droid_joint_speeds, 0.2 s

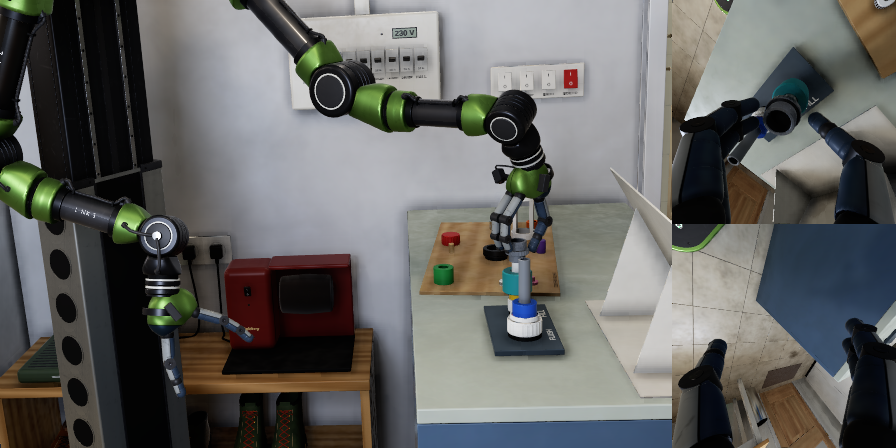R joints -25 -31 103 -17 -74 -21, 296 -145 878, 47 28 -83, 42 76 50, 126, tips 0 -75 146, 12 74 147, -12 74 147. L joints 3 37 51 -25 -78 -113, 688 270 1028, -9 -20 -98, 37 90 -22, 54, tips 0 36 146, 12 -35 147, -12 -35 147. Torso joints 840. Base. Camera 1333 -1200 1500, -56 79 -26, 82 57 -5

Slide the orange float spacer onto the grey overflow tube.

[0.00, 0.00, 0.00, 0.00, 0.00, 0.00, 0.00, 0.000, 0.000, 0.000, 0.000, 0.000, 0.000, 0.000, 0.000, 0.000, -0.01, -0.11, 0.44, -0.07, -0.30, -0.09, 0.57, 0.000, 0.000, 0.000, 0.000, 0.000, 0.000, 0.000, 0.000, 0.000, 0.000, 0.000, 0.000, 0.00]
